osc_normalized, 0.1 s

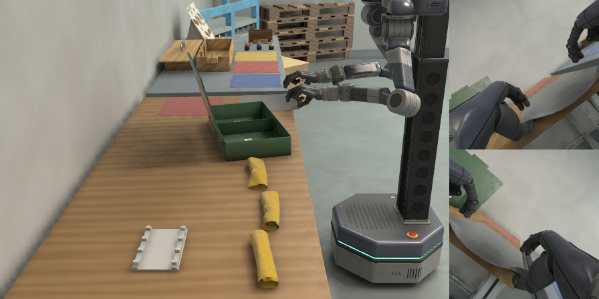R 468 -89 870, 72 14 -68, 67 13 73, 47, tips 15 15 124, 24 78 125, 6 78 125, -10 40 66, -21 39 59. L 471 93 865, 72 -14 -68, -67 13 -73, 27, tips 15 -25 124, 24 -66 125, 6 -67 125, -10 -40 66, -22 -39 59. Base. Camera 619 2245 1542, 7 -92 -38, -100 -6 -4

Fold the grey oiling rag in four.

[-0.013, -0.001, -0.008, 0.000, 0.000, 0.000, 0.18, 0.000, 0.007, 0.000, 0.000, -0.009, 0.000, 0.000, -0.010, 0.000, 0.000, 0.000, 0.000, 0.000, 0.000, 0.000, -0.009, 0.002, -0.005, 0.000, 0.000, 0.000, 0.59, 0.000, -0.013, 0.000, 0.000, 0.010, 0.000, 0.000, 0.010, 0.000, 0.000, 0.000, 0.000, 0.000, 0.000, 0.000, 0.000, 0.000, 0.000]
